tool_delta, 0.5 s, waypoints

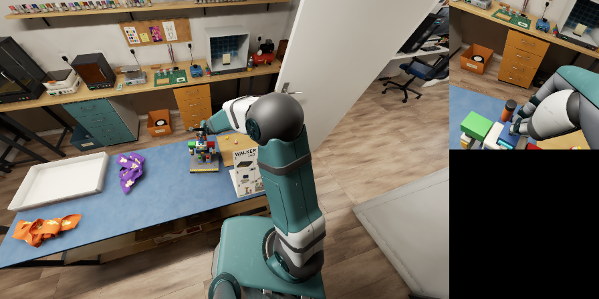R -132 614 546, -37 93 -2, -4 1 100, 0, tips 14 40 125, 17 51 125, 6 43 73. Base. Head 7 53. Camera 1686, 0 80 60, 100 0 0

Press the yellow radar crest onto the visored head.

R495521480498492492501t501504499i500499500m500500497 B500500500 E500500
